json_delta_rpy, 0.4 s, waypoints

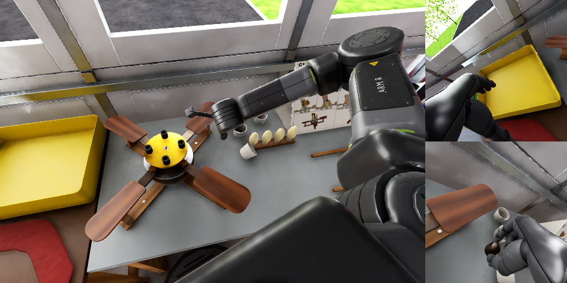R 431 -282 116, 1 0 -100, 76 -65 0, 9, tips 14 30 124, 16 64 125, 6 43 67, -9 40 59, -21 40 53. L 446 351 325, 0 0 -100, -100 0 0, 96, tips 15 12 123, 21 -106 124, 4 -106 125, -13 -107 122, -28 -104 102. Base. Head -28 52. Camera 60 -35 642, 54 -29 -79, -47 -88 0

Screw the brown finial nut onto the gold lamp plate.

{"right": {"position": {"x": 4.2, "y": 78.1, "z": 78.4}, "rotation": {"roll": 0.2, "pitch": 0.4, "yaw": 27.3}, "grip": 0.00, "thumb": {"thumb_x": 2.4, "thumb_y": 19.5, "thumb_z": -6.2}, "index": {"index_x": 2.5, "index_y": -19.8, "index_z": -7.0}, "middle": {"middle_x": 0.0, "middle_y": 1.0, "middle_z": -3.0}, "ring": {"ring_x": -1.0, "ring_y": 1.6, "ring_z": -2.0}, "little": {"little_x": 0.0, "little_y": 1.0, "little_z": -2.0}}, "left": {"position": {"x": -0.1, "y": 0.0, "z": 0.0}}, "base": {"forward": 0.2, "left": 0.0, "turn_left": 0.0}, "head": {"pan": 0.1, "tilt": -0.1}}
